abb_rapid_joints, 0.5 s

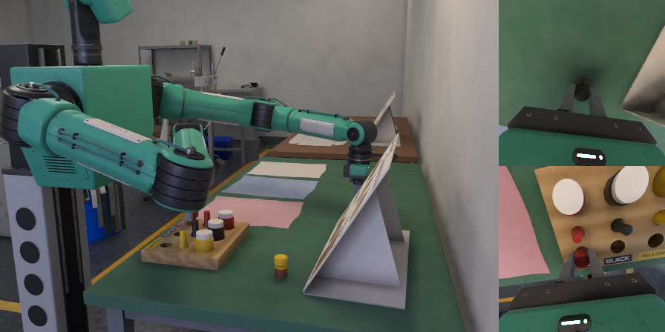R joints 75 13 -93 128 -106 94 -65, 316 23 855, 0 0 -100, 0 -100 0, 26. L joints 77 35 -81 66 80 -87 30, 731 296 837, -1 0 -100, -1 -100 0, 26. Torso joints 585. Base. Camera 803 -1066 1250, -28 94 -22, 96 28 -2
T_ROB_R: MoveAbsJ [75.4,13.0,-93.1,128.4,-105.6,94.0,-64.6], vmax, fine, tool0;
T_ROB_R: g_MoveTo 26.4;
T_ROB_L: MoveAbsJ [76.9,35.3,-80.9,66.2,79.7,-87.2,29.8], vmax, fine, tool0;
T_ROB_L: g_MoveTo 26.4;
Set_torso [585.2];
Set_base [0.0,0.0,0.0];

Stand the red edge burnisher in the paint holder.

T_ROB_R: MoveAbsJ [74.7,13.2,-94.1,128.2,-106.9,93.4,-64.9], vmax, fine, tool0;
T_ROB_R: g_MoveTo 21.6;
T_ROB_L: MoveAbsJ [76.9,35.2,-80.9,66.2,79.7,-87.2,29.8], vmax, fine, tool0;
T_ROB_L: g_MoveTo 21.7;
Set_base [0.0,-0.1,0.0];
